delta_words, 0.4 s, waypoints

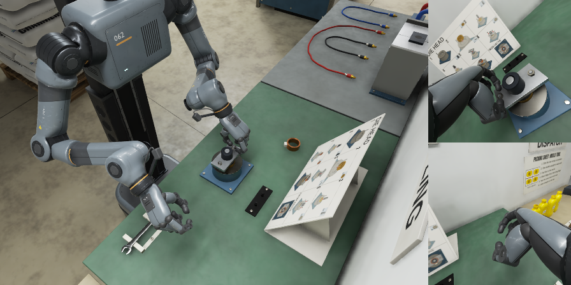R -85 734 373, 71 70 7, 11 -1 -99, 9, tips 17 28 108, 26 64 109, 6 44 75, -13 40 66. L 52 827 688, 1 100 0, -79 1 61, 9, tips 18 -28 107, 25 -64 109, 6 -44 74, -13 -40 66. Base. Camera 918, -2 76 65, 100 3 0

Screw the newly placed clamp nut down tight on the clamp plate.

R right 1 close 1t500500500i500500500m500501500r500500500 L right 1 up 1 away 1 tipaway 0 close 5t500495501i500504500m500500500r500500501
